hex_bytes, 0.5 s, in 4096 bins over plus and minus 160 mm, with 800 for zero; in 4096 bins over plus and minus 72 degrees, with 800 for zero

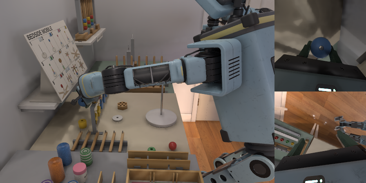R 451 331 1345, 0 100 0, 62 0 -79, 110. L -310 587 1095, -30 75 60, -58 -64 51, 56. Base. Camera 653, 0 43 90, 100 1 0

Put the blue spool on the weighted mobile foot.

8008008008008008000006F589471D732740A0E959800800800
